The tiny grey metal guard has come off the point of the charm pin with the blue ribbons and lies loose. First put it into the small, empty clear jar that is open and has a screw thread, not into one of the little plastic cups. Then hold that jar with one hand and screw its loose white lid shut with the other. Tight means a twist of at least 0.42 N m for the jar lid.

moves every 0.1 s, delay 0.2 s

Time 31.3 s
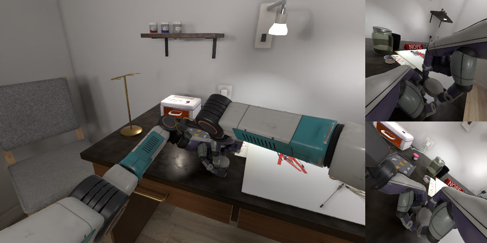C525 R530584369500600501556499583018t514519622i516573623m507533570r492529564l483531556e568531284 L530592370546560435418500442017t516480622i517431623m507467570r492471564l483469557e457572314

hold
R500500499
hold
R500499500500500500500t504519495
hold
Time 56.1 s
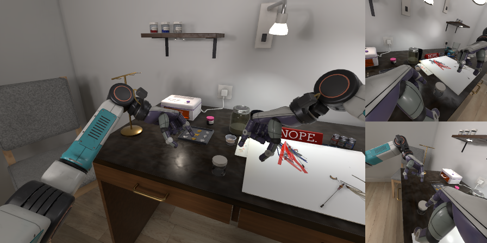C525 R546562350462590481452498588032t515512622i515583623m507536587r491532578l482532570e602536265 L500567373556569453435500424041t515493622i515412622m506464587r492469578l482468570e430572311

R509492488496506506500
hold
R500500500
hold
hold
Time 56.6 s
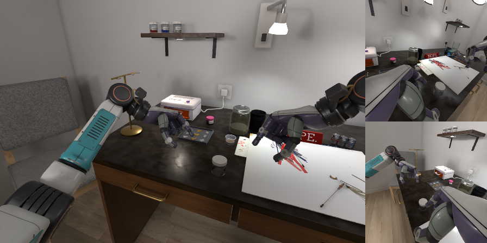C525 R551557344450584480463501593032t515512622i515583623m507536587r491532578l482532570e609535256 L500567373556568452435500424041t515493622i515412622m506464587r492468578l482468570e430572310

hold
R499500499
R498500499
hold
hold
hold
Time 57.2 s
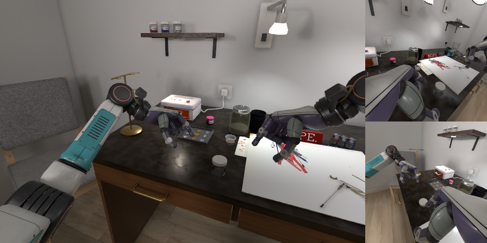C525 R550558344450584480463501593032t515512622i515583623m507536587r491532578l482532570e609536256 L500567373555568452435500424041t515493622i515412622m506464587r492468578l482468570e430572311

hold
hold
hold
hold
hold
hold
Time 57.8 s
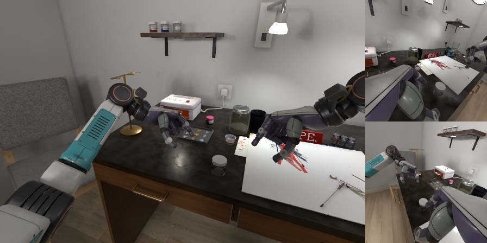C525 R550558344450584480463501593032t515512622i515583623m507536587r491531578l482532570e609536256 L500567373555568452435500424041t515493622i515412622m506464587r492468578l482468570e430572310

L499499500
R499499500
hold
hold
hold
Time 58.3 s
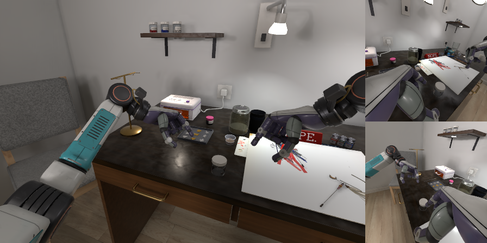C525 R550558345450584479463501593032t515512622i515583623m507536587r491532578l482532570e609536256 L500567373556568453435500424041t515493622i515412622m506464587r492468578l482468570e430572311

hold
hold
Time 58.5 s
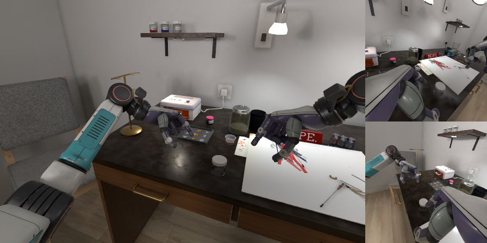C525 R550558344450584479463501593032t515512622i515583623m507536587r491532578l482532570e609536256 L500567373556568453435500424041t515493622i515412622m506464587r492468578l482468570e430572311

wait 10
R500499498 L500499499
R501500499
R502500500
hold
L500499499
done
